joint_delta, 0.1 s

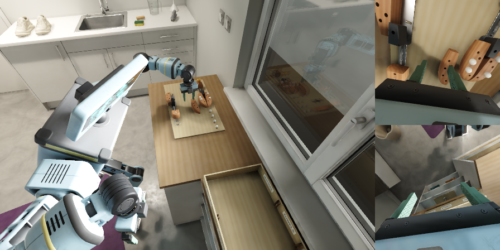R joints 30 119 30 121 -53 94 -138, 362 -353 295, 0 0 -100, 0 100 0, 110. L joints 142 75 -112 95 94 -85 -54, 490 494 84, 0 0 -100, 96 30 0, 52. Torso joints 307. Base. Camera 544 -526 945, -5 67 -74, 100 4 -2

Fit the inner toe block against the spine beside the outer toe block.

R502499500502501501501500 L477436493438513532511500 B500500500
